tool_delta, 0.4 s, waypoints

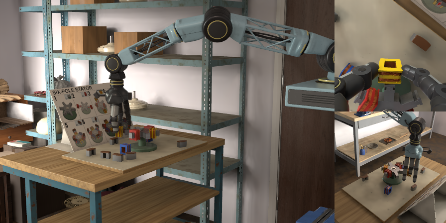R -217 424 2035, 0 100 2, 12 -2 99, 34, tips 0 -30 175, 30 100 174, 0 27 177, -30 102 173. Camera 1385, 0 17 98, 100 0 0

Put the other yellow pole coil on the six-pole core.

R490501501500498500485t500519493i500500500m500470488r500500500
